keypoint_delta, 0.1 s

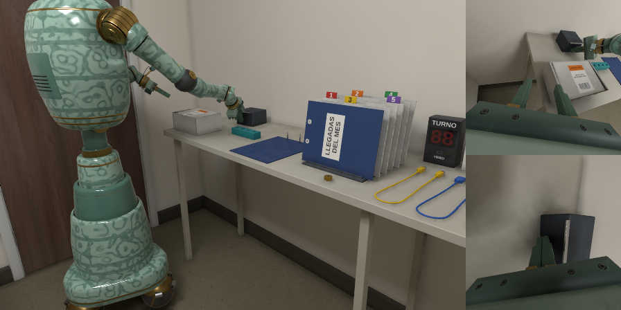R 25 401 1778, 30 75 59, 35 -66 66, 0. L -363 270 1861, 80 58 15, 26 -12 -96, 45. Base. Camera 437, -1 32 95, 100 5 0

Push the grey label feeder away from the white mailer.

R500500500498504496502497502 L500500500 B500500500
